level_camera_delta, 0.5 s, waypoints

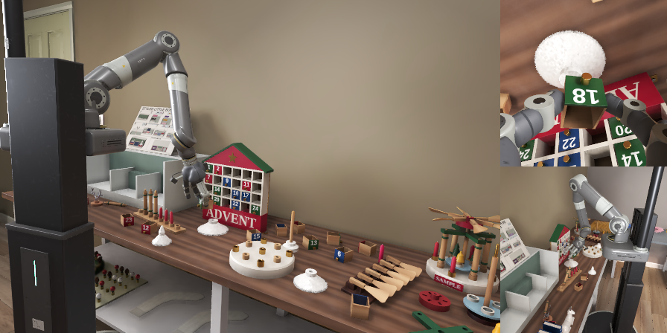R -186 374 1329, 26 93 26, -53 -9 84, 37, tips 0 -31 176, 30 94 176, 0 29 178, -30 98 175. Base. Camera 517, 1 16 99, 100 -5 0

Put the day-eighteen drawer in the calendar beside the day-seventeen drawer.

R636478425503443498485t500532487i500500500m500454478r500500500 B500500500
